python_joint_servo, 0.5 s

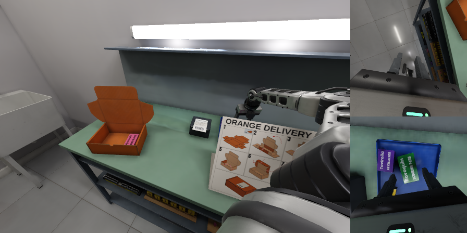R joints 103 92 -120 64 -92 57 -164, 332 -727 954, 19 -27 -95, -66 -75 8, 70. L joints 135 69 -119 135 -87 81 -117, 366 250 1126, 34 0 -94, 0 -100 0, 34. Torso joints 482. Base. Head -37 34. Camera 111 -53 1373, 66 -49 -56, -60 -80 0
right.servo_j([1.791, 1.605, -2.095, 1.119, -1.612, 1.002, -2.868])
right.gripper.move(0.070)
left.servo_j([2.363, 1.207, -2.069, 2.354, -1.516, 1.409, -2.041])
left.gripper.move(0.034)
torso.move(0.482)
base.move(0.000, 0.000, 0.000)
head.move(-0.638, 0.599)

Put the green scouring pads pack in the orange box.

right.servo_j([1.599, 1.470, -2.205, 0.970, -1.370, 0.782, -2.929])
right.gripper.move(0.072)
